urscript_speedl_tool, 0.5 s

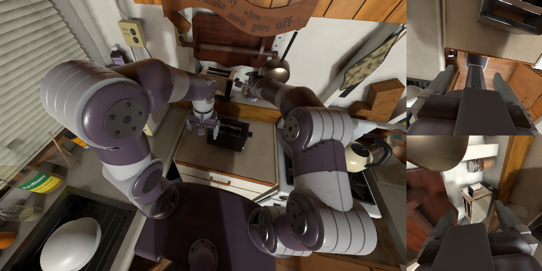R 229 436 608, -4 53 85, 2 85 -53, 94. L 0 474 335, 0 100 0, 97 0 -24, 94. Camera 1695, 0 83 56, 100 0 0

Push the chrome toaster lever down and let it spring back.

halt
